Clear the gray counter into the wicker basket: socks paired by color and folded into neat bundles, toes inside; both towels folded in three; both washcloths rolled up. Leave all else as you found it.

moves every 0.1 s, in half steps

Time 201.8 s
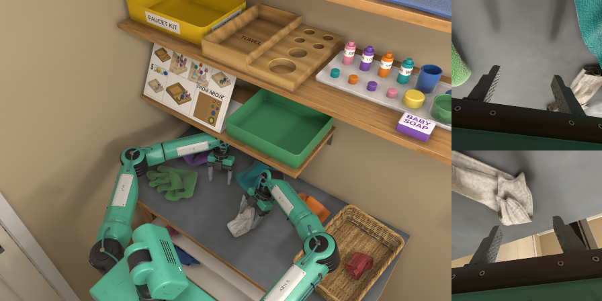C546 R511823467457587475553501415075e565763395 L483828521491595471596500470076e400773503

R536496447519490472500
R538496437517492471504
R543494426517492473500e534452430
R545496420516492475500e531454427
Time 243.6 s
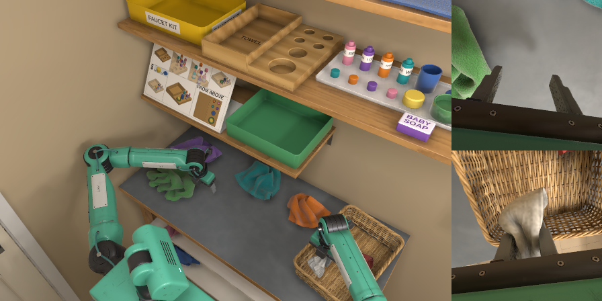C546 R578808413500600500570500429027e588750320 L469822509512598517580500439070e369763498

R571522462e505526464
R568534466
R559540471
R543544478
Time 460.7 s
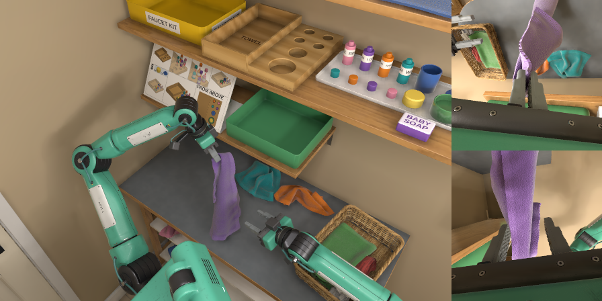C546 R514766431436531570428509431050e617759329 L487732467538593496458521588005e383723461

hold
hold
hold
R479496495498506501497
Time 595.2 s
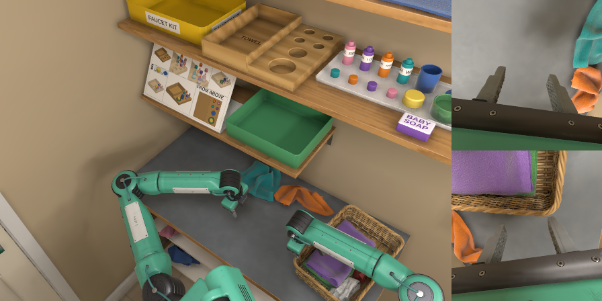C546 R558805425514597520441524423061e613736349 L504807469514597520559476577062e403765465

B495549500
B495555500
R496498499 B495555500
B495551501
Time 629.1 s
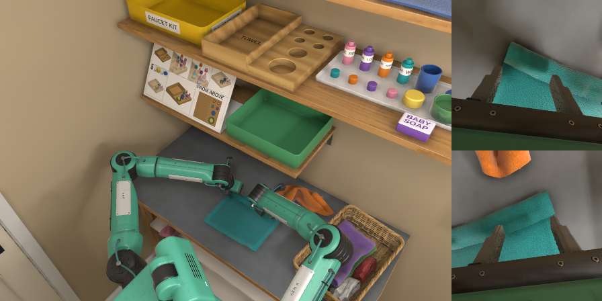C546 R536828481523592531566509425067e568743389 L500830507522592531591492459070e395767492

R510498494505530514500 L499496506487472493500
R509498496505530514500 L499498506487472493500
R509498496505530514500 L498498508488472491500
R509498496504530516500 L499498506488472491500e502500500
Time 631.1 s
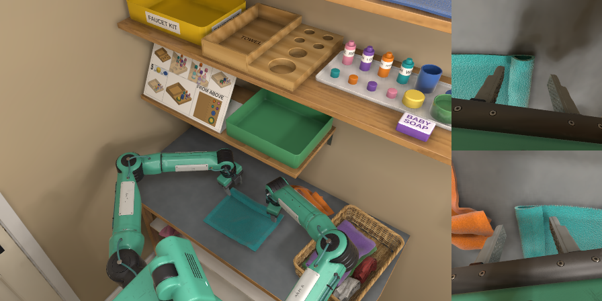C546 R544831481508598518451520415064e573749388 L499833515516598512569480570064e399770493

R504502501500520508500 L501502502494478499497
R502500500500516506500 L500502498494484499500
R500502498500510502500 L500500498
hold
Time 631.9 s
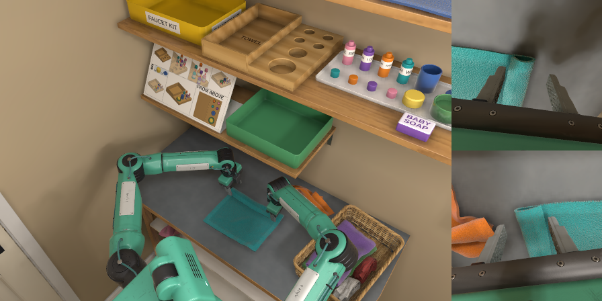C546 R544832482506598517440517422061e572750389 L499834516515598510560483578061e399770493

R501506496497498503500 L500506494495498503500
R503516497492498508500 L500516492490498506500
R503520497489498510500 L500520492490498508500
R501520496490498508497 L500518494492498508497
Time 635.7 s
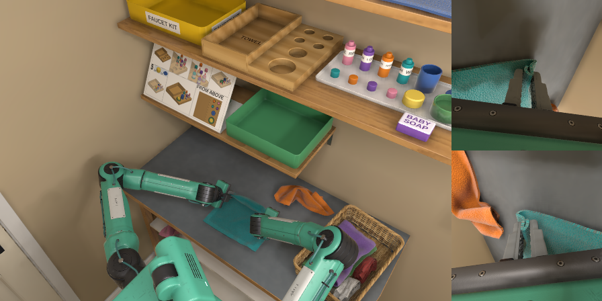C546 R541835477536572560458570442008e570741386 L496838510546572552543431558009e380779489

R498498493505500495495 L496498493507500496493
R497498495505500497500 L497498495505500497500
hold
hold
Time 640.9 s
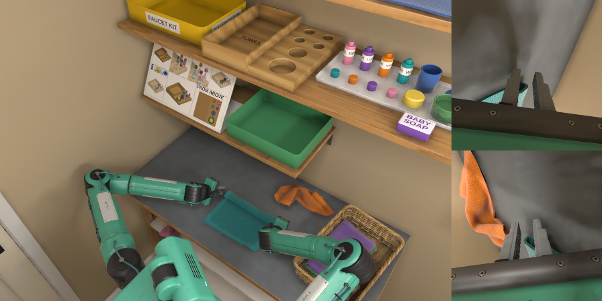C546 R551835468540564566462577449019e580744378 L486837516551564558538423552019e366782484

R501484496495502505504 L502484500495502503504
R499472496490502508509 L503470503490504508509
R497470497487496503500 L506468501493510513500
R496476499484488498505 L506474500498514516505
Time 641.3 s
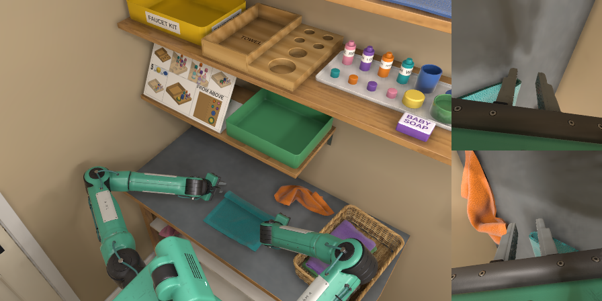C546 R551830468538569561460572443028e580740375 L486832517549570553544428554028e367779484

R495478505481484493500 L508478500501518519500e519472507
R496478509480480491506e487484501 L509478498502522523506
R493480511480478491500e491490504 L509480496504522524500
R493486513480478491506 L512484495504522524506
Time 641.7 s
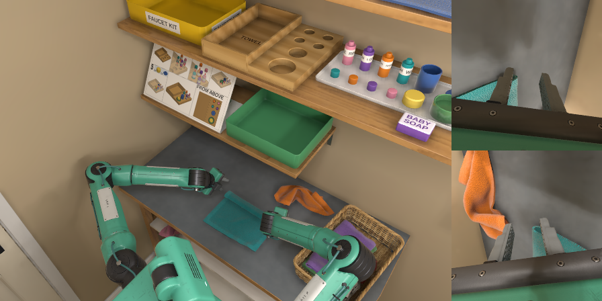C546 R550826470534576555474564428039e577735375 L488828517545576547563436544039e371773485

R490490514478476490500 L510488494504522524500
R491494512478476490504 L508494494504522524504
R491494512482476489500 L510496494505524520500
R491498510486474490505 L514496493506526518504
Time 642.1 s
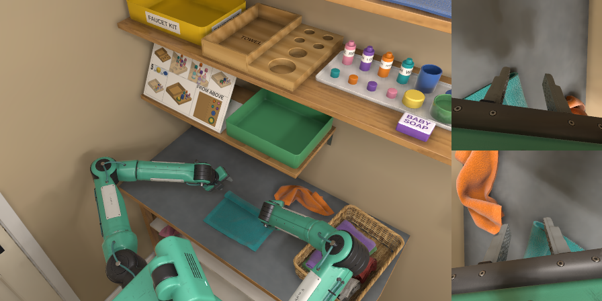C546 R548825473531582549490554416049e573733378 L490827517539582543578446532049e376769487

R491500510486474488500 L514498493508526516500
R491500512486472488504 L514498493508528516505
R491498512488472489500 L514500493506528516500
R491498512488472489504 L514498493509526515504
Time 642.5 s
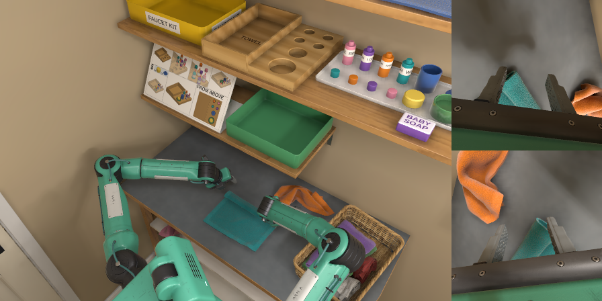C546 R546825476528584546512545411058e571734380 L493827516537584539589456512058e381767488

R491500512486472488500 L516498492509526515500
R491502512486472488505 L516500492508528516505
R489502512488474489500 L516500492508528516500e528484505
R489502512488474489504 L517500490508526516504
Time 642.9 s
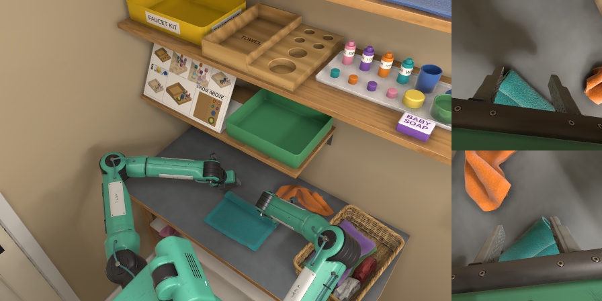C546 R543826480526586543537532413067e569736383 L497828515534587536594468487067e386765489

R491500512486472488500 L517502490506526516500
R489502512486472488504 L517502488507526514504
R489504512488474489500e485510519 L517504488509526515500
R489504512486474488505 L517504488508526516505
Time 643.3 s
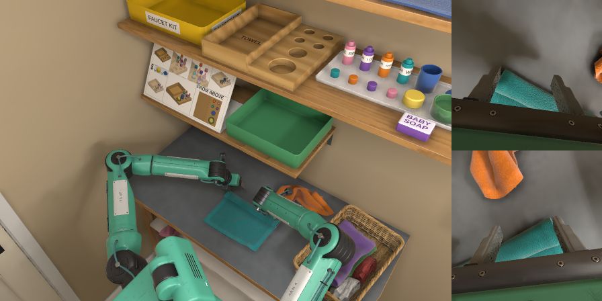C546 R540827483526588539557519420075e566738387 L501829513531588535592481467075e391763490

R489504512486472488500 L517504488508526516500
R489506512488472491503 L519504488508526516503
R489504510490476491500 L519506488507524514500
R490504508490480491500 L517506488505522512500
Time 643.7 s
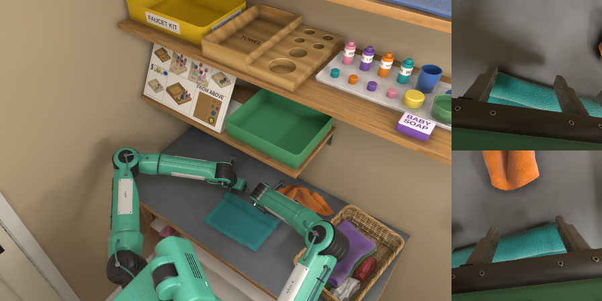C546 R538828486525590536573507432083e564740391 L505830511527590534586494449083e398762491

R492504508492482492500 L513504491504518509500
R494502507493486494500 L508502492504512507500
R498502501497492497500 L506500493503508505500
R499500498500498498503 L503498495501502502503
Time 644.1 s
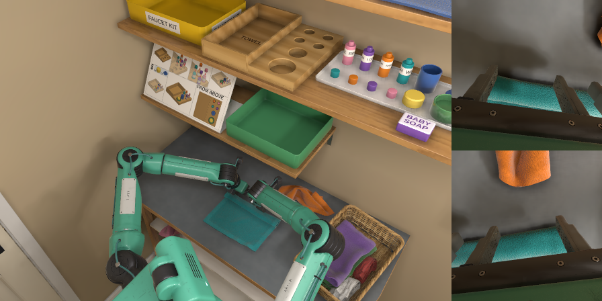C546 R537829488525591534580500440083e562742393 L507831510525591534580500440083e401761491

R501498496 L501498496500500500500
hold
hold
hold
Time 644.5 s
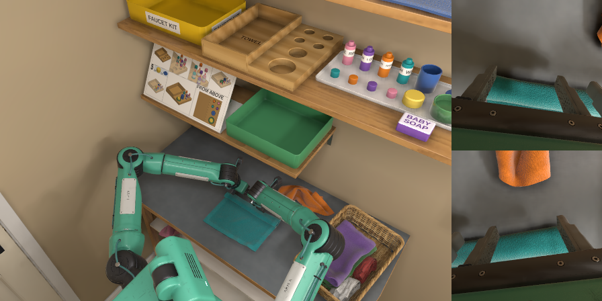C546 R537829488526590534580500440086e562742393 L507831510525591534580500440086e402761491

R504506501 L503504503
R505512503 L505512505
R505518503 L505520505e514502501
R502520500 L502520500e508504502
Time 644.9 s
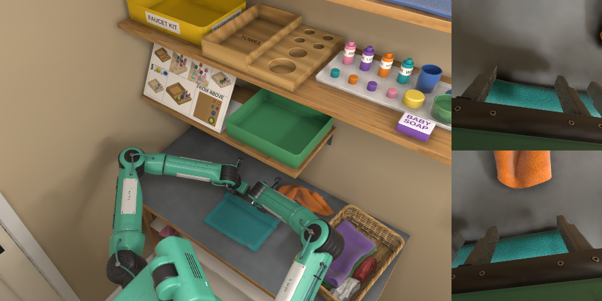C546 R538832489526590534580500440086e562744394 L508834511525591533580500440086e403762492

R494518490500500502500 L494516490
R486512482 L488512481500500502500
R484502475497500503500 L483502477497500503500
R482494473495500505500 L482494473493500504500
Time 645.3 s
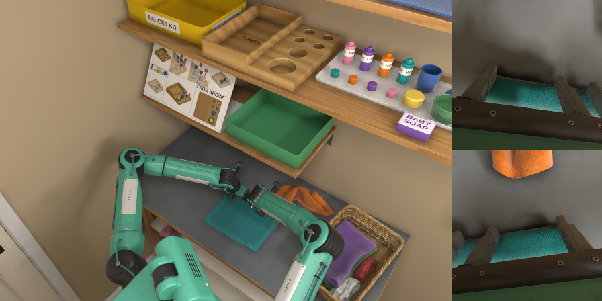C546 R535835486525591533580500440086e563745394 L505837508524591532580500440086e402763492

R482492473492500506497 L482492473492500506500
R482496473490500506496 L482496473492500506497
R482498473490500508509 L482498473490500508496
R480498474490500508500e502502499 L480498472490500508500
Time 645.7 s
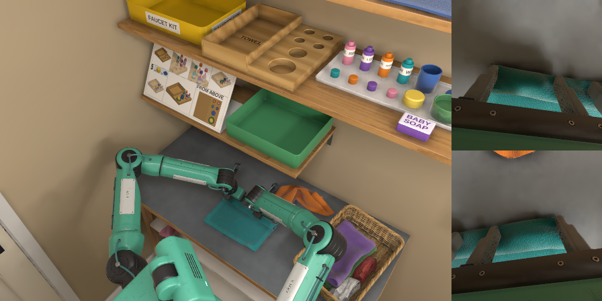C546 R531834480520594526580500440085e564744393 L501836502520594526580500440082e400762491

R480498472487500509500 L480498472489500510503
R479498470487500509500 L478498472487500509500
R481500470487500509500 L481498470487500509500
R482500473487500509500 L482500473487500511500
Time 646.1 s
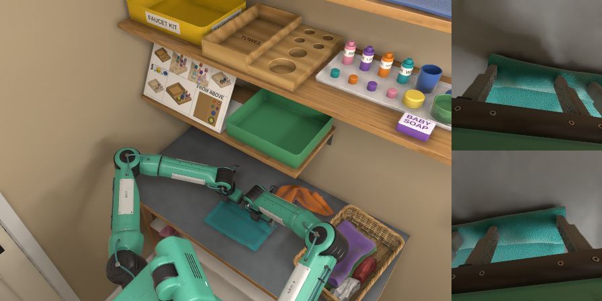C546 R527834475514597519580500440085e565745392 L497836498514597519580500440085e398762491

R485500478489500510500 L485500476489500510500e508496500
R488500483492500506500 L488500481492500506500e504496499
R493500488495500503500 L493498488495500503500
hold
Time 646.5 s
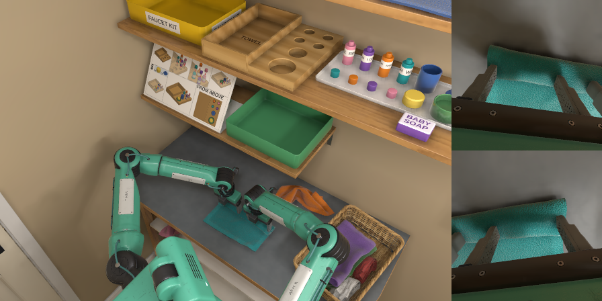C546 R524835471509599511580500440085e566746392 L494837493508599511580500440085e399761491

hold
R500498498
R499498496
R494496490497500503500 L496496491498500501500
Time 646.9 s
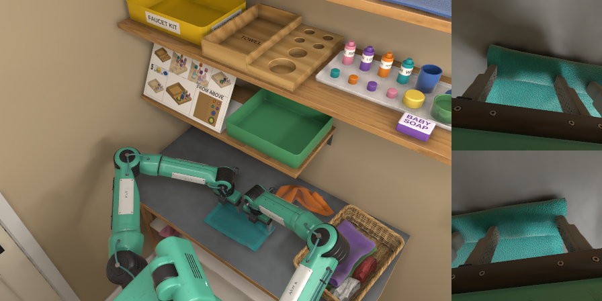C546 R524835471509599511580500440085e566746392 L494837493508599511580500440085e399761491

R489494485 L489494485495500503500
R488496483497500503500 L486496482497500503500
R488498481497500503500 L486498480497500503500
R488500481497500503500 L488498481497500503500
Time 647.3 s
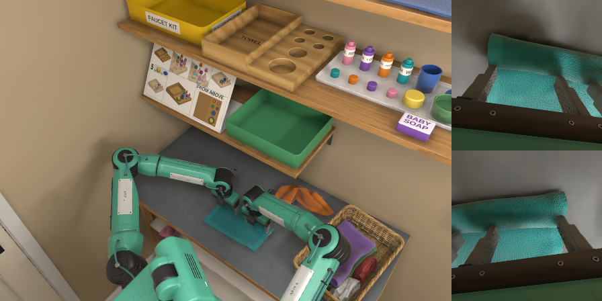C546 R521834468506599508580500440085e567746391 L491836490506599508580500440085e397761491

R490498483498500501500 L490498483
R492498490 L493498488
L497498495
hold
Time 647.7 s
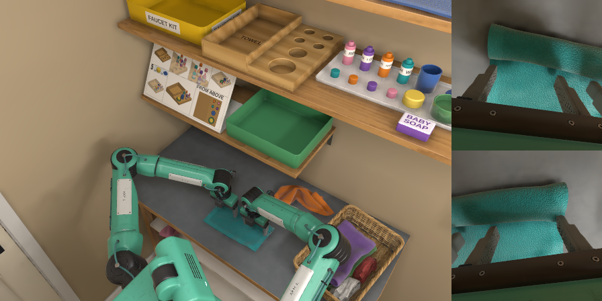C546 R520834466506600507580500440085e567746391 L490836488505600507580500440085e396761491

R501498496
R501498496
hold
hold
L504486501505500495500
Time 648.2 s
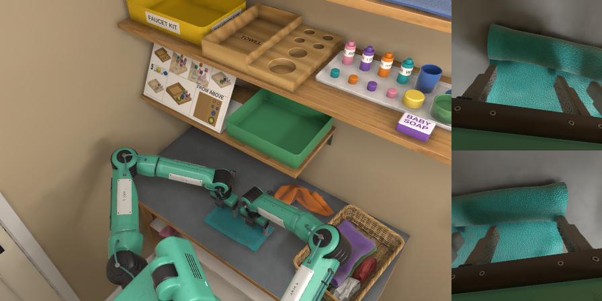C546 R520834466506600507580500440085e567746391 L490836488505600507580500440085e396761491

L509470506513500489500
L519466523520500484500
L536474544525500482500e504490499
L544494554525500482500e516498502
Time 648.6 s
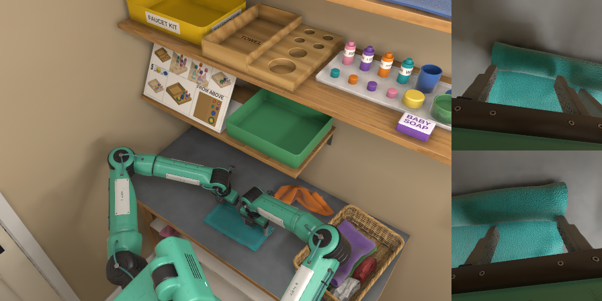C546 R520834466506600507580500440085e567746391 L494831494516597521580500440085e395759490

L543512552525500484500
L526528535518500486500
L508538508510500492500
L498532493505500497500
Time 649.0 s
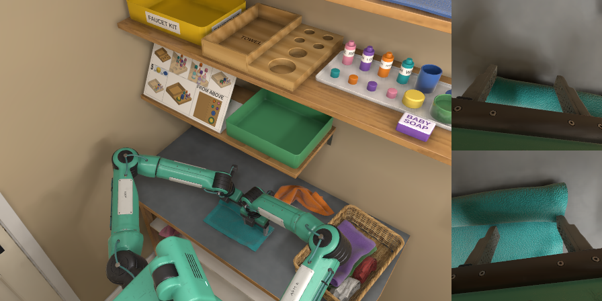C546 R520834466506600507580500440085e567746391 L500837501525591533580500440085e397762491

L498514493
hold
hold
R500496498
R505480503510500494500e491478496
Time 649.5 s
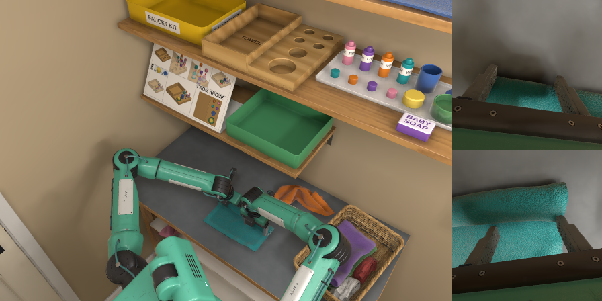C546 R520834466506600507580500440085e567746391 L500839501525591534580500440085e397763491

R513464514518500486500
R527466532523500483500
R539484549525500482500
R544504554525500482500
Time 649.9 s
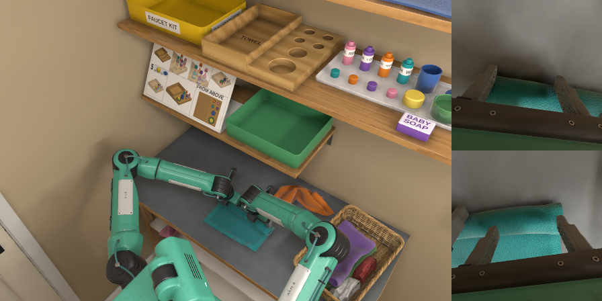C546 R525829473517596523580500440085e564739390 L500838501525591534580500440085e397763491

R538518547523500483500
R519532521515500489500
R502538499507500496500
R498526493
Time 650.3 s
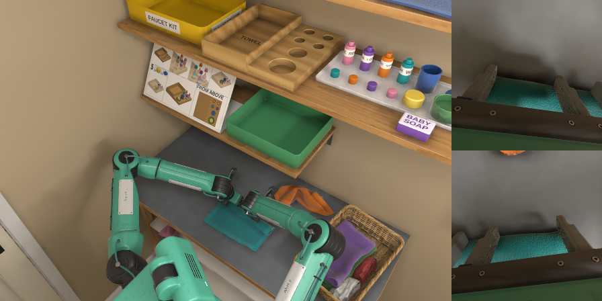C546 R530835479525591534580500440085e562741392 L500839501525591534580500440085e397763491

R497508495
Re493498504
hold
hold
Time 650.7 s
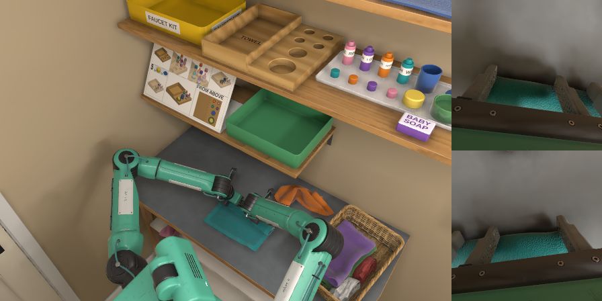C546 R530836479525591534580500440085e561740393 L500839501525591534580500440085e397763491

hold
R496494491 L496494491
R490490483 L489490485
R486486480498500501500 L484486480498500501500
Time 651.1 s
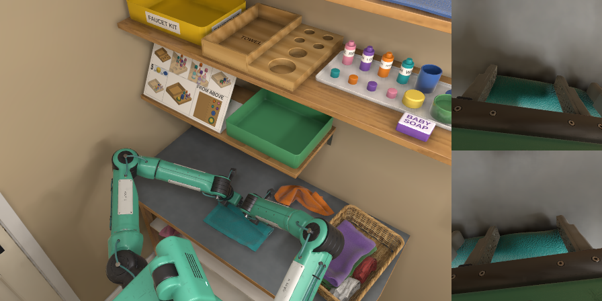C546 R529836477525591534580500440085e561739392 L499838500525591534580500440085e396763491

R485484478495500503500 L485484476495500505500
R484486475493500504500 L485486476492500506500
R484490475492500506500 L484490473492500506500
R482494475490500508500 L482492473492500506500
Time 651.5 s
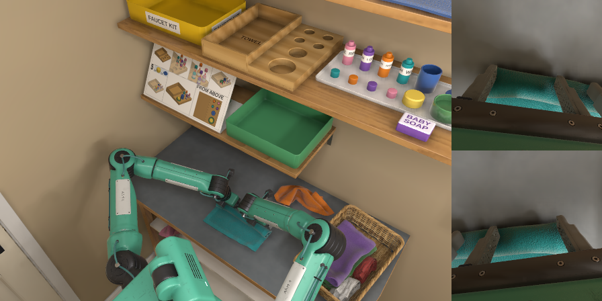C546 R526833473523593530580500440085e562738390 L496836495522593530580500440085e394762490

R482496473490500508500 L480494474490500508500
R484498475492500506500 L482498475490500508500e500492498
R485498478492500506500 L487500478492500506500
R491498485 L493498486
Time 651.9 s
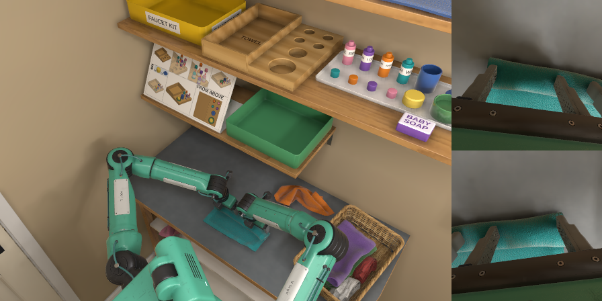C546 R522833468518595524580500440085e563738390 L492835490517596523580500440085e393760490

hold
hold
hold
R494498490498500501500 L494498490498500501500
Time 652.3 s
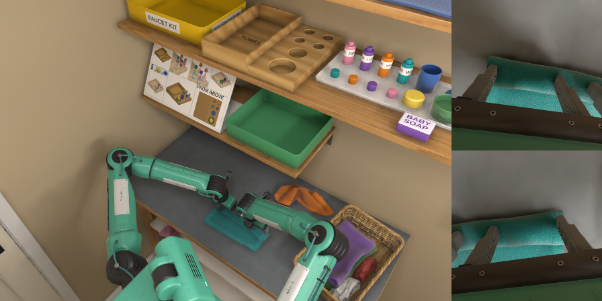C546 R521833467517596522580500440085e564738390 L491835489516596522580500440085e392760490

R488498483495500503500 L488496483495500503500
R485498478495500505500 L484496480495500505500
R484498475494500507500 L485498476494500507500
R484498475492500506500 L484500473492500506500
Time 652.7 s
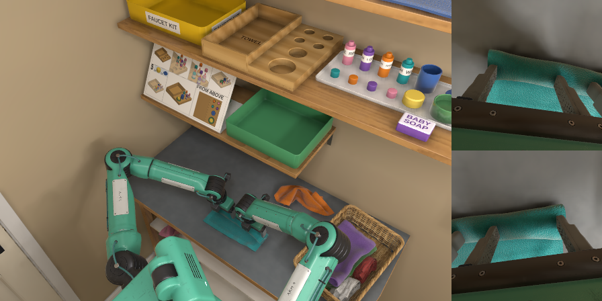C546 R518833463513598518580500440085e565739389 L488835485513598517580500440085e391760490

R484500475490500506500 L482500473490500506500
R482500475490500508500 L482500475490500508500
R482500475490500508500 L482500475490500508500
R485502476490500506500 L485500478492500508500
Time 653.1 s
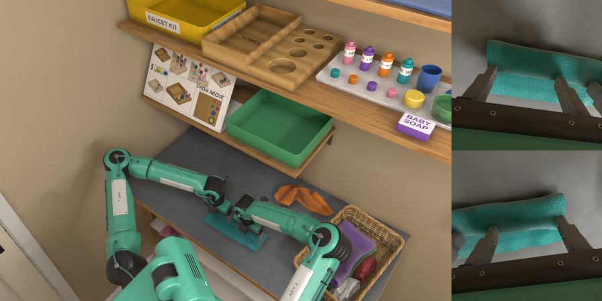C546 R514833458508599510580500440085e566740389 L484835480508599510580500440085e390760489

R486500480492500506500e501506502 L486500480492500506500
R493498488 L493500488
hold
hold
hold
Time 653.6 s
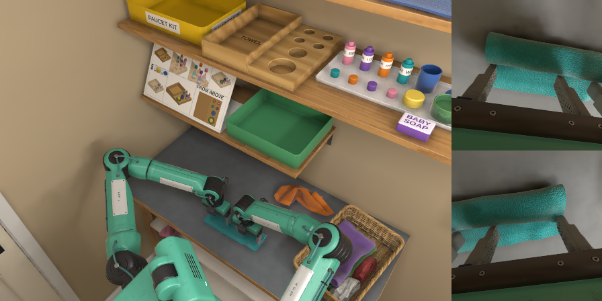C546 R512833456506600507580500440085e566740389 L482835478506600507580500440085e390761489

L500482498507500496500
L503466503513500491500e487482493
L518464519517500488500
L532474537522500485500
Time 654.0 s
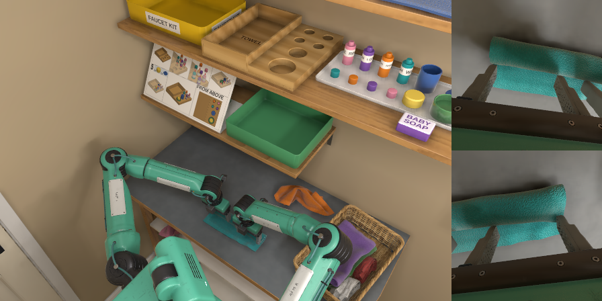C546 R512833456506600507580500440085e566740389 L484830480511598515580500440085e388758488

L539490549523500483500
L539504551520500484500
L532520539518500486500
L522530526515500489500
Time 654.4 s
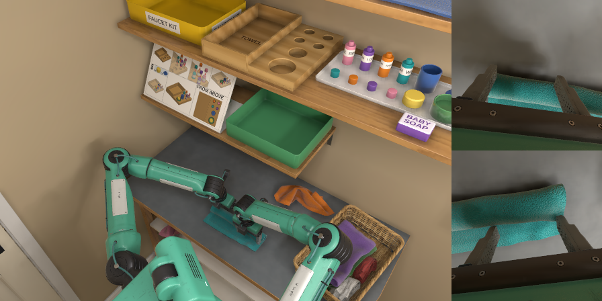C546 R512833456505600507580500440085e566740389 L492831491522593530580500440085e390760489

L507532506510500494500
L496530491505500497500
L494516490e500506502
L497504495e502498500
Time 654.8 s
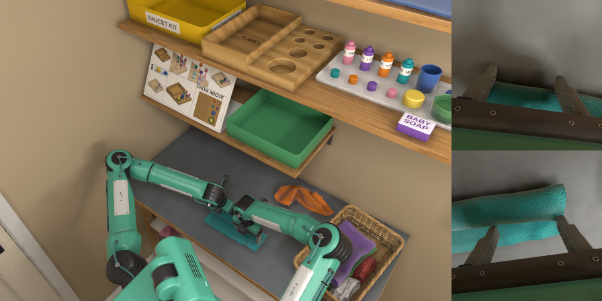C546 R512833456506600507580500440085e566740389 L492838491525591534580500440085e390763490

hold
hold
R500484498505500495500
R503468503513500491500
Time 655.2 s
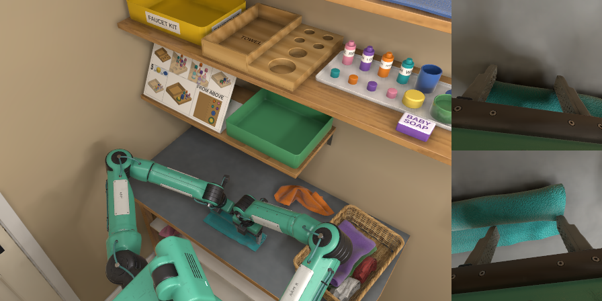C546 R512832456507599509580500440085e566739388 L492838491525591534580500440085e391762490

R517466521518500486500
R532474539520502484500
R540490547523500483500
R542504548522500485500
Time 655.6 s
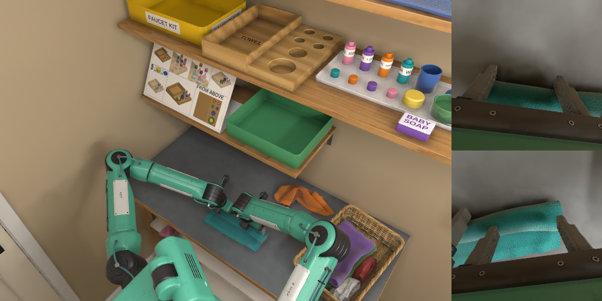C546 R518827464518595524580500440085e563734387 L492838491525591534580500440085e391762490

R532520539517500488500e482502514
R520530526513500489500e479508519
R507532506510500492500e487512517
R496530491e493512513
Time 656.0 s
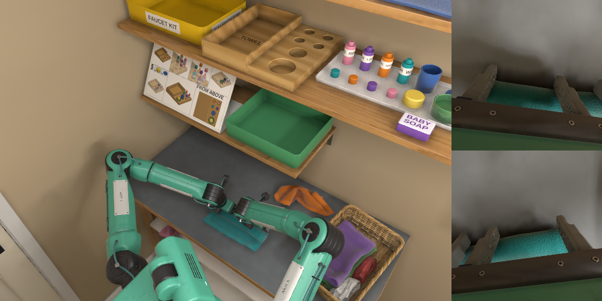C546 R523832470525591533580500440085e559735390 L492838491525591534580500440085e391762490

R495518488
hold
hold
hold
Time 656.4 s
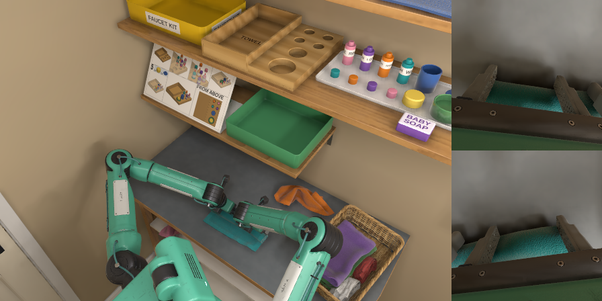C546 R522836469526591534580500440085e559735391 L492838491525591534580500440085e391763490

R494496490 L494496490
R490492483 L490492483
R485486478498500501500 L485486478498500501500
R484482475493500504500 L483482477495500505500
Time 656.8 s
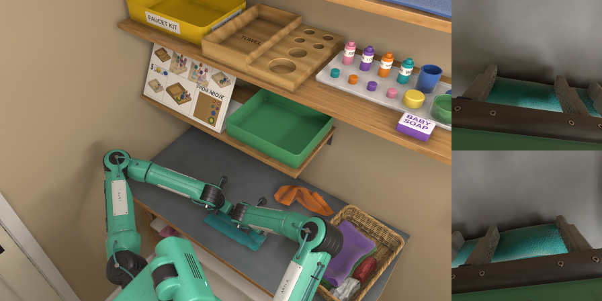C546 R520834465525591532580500440085e559734390 L490836488524591532580500440085e389762489

R482484475492500506500 L484484475492500506500
R482488473492500508500 L483490471490500508500
R481492470490500508500 L479494470490500508500
R479496470490500508500 L479494470490500508500e495492497
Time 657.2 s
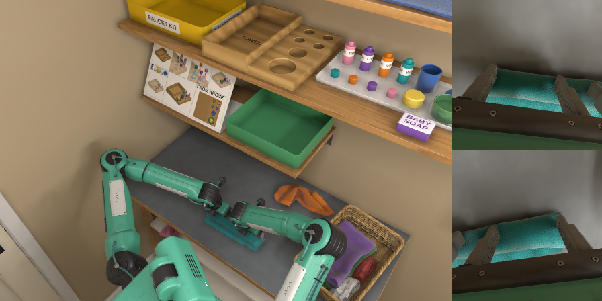C546 R516832460520595526580500440085e561733388 L486834482519595526580500440085e387761489

R478498472490500508500 L479496470487500509500e499492498
R478498472487500509500 L479498470487500509500e500496498
R482500473488500507500 L482502473490500508500
R487500478492500506500 L485502478492502506500
